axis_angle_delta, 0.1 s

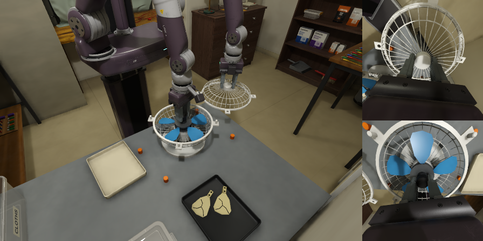R 389 -76 145, -1 0 -100, 6 -100 0, 28. L 393 222 147, -1 -1 -100, 79 61 -1, 41. Base. Camera 783 -473 632, -52 52 -68, 71 70 -2

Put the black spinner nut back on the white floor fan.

right position: 0.0 0.0 -0.4; gripper: 0.0
left position: 0.0 0.0 0.0; gripper: 3.1
